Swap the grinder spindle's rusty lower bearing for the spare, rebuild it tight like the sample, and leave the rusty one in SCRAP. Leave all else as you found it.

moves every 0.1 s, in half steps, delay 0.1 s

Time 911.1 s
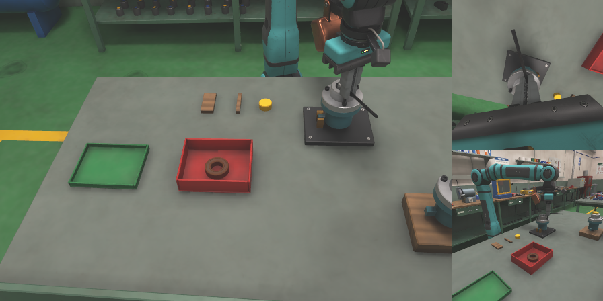C547 R552632410500600501410500457004

R503494504500372500500
R501498506498362499500
R501498507499360498500
R500498509498362501500
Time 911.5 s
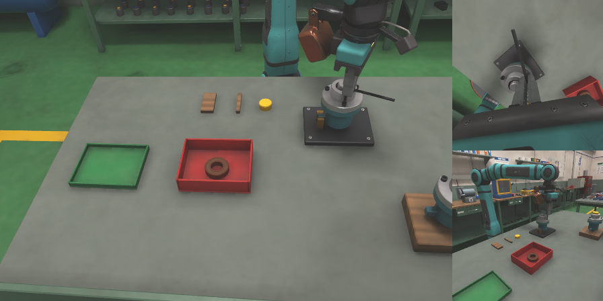C547 R552631411500600501470501405004

R500498506498362501500
R499500506498364500500
R497500506500364500500
R498498506500364500500
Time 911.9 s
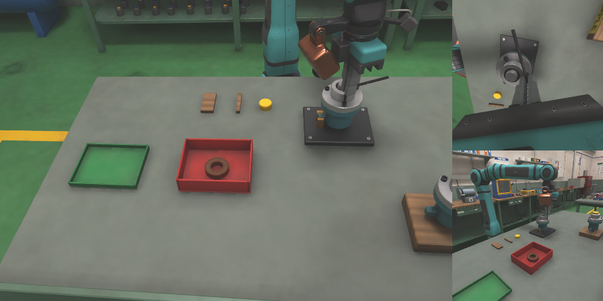C547 R552632412499600500547500412004

R497498505500362500500
R496498505500362500500
R495498504499364498500
R495498503499364498500
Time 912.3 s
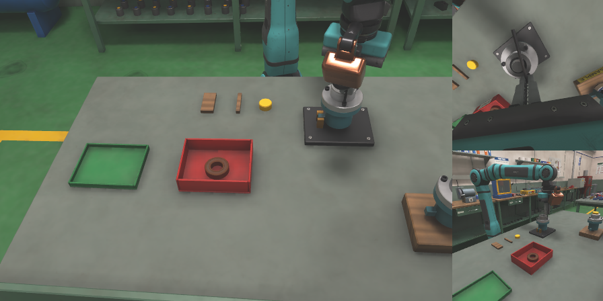C547 R551632412499600499596500473004

R494498502500364500500
R494498500500362500500
R496498499500362500500
R496498501500362500500
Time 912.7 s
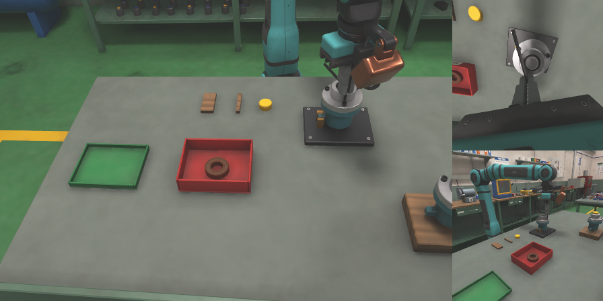C547 R551632412500600499586500551004

R497498501500364500500
R499500499500364500500
R498500497500364500500
R498500496500362500500
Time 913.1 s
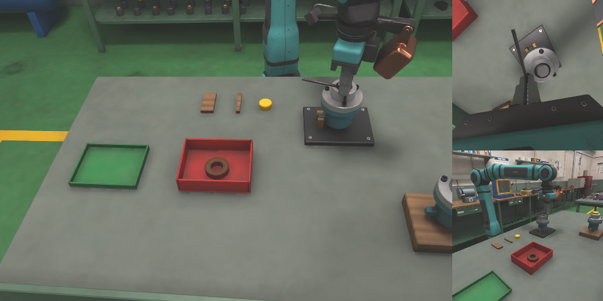C547 R550632412501600499533500594004

R500498498500362500500
R502498498502362500500
R502498498502360500500
R503500497500364500500
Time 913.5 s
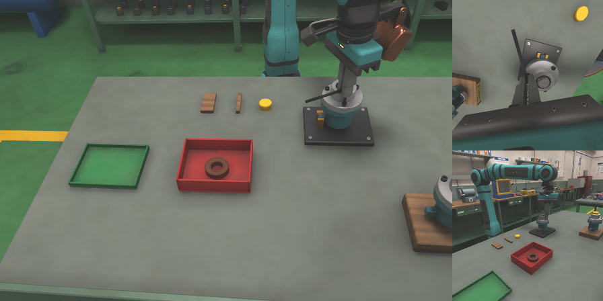C547 R550632411501600500455500589004

R501504498500400500500
R500508500500444500500
R500508503
hold
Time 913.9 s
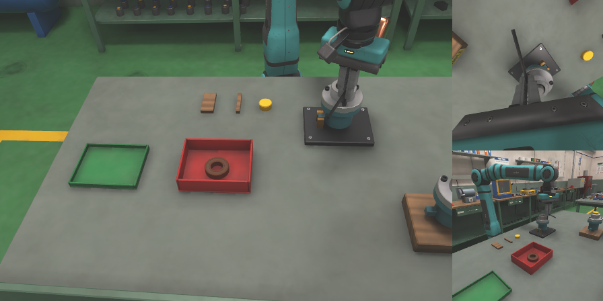C547 R551633410501600501415500553004

hold
hold
R499498503500546500500
R498498504500592500500
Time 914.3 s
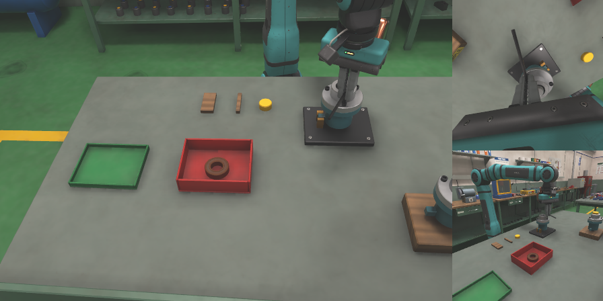C547 R551634410501600501415500553004

R496498505500626500500
R497498506500636500500
R498498506500640500500
R499498506500642500500
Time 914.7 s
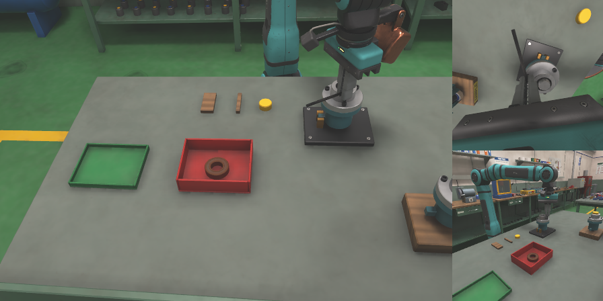C547 R550634411501600501480500598004

R500498508498640500500
R500498508498640500500
R502498508498640500500
R502498505500640500500
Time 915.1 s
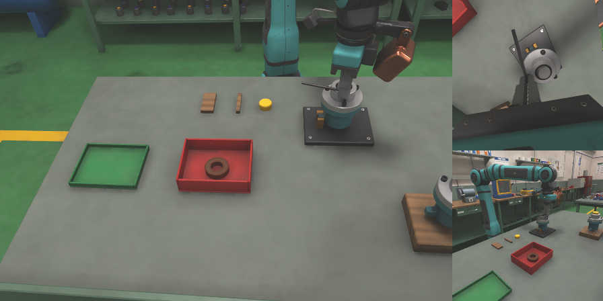C547 R550634412501600499558500581004

R503498505500640500500
R504498504500642500500
R505498503500642500500
R506498502500642500500
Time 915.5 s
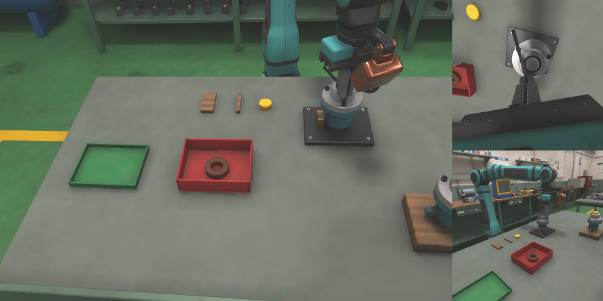C547 R551634412500600499597500523004

R506498501500640500500
R504498502500640500500
R504498499500642500500
R504498498500642500500
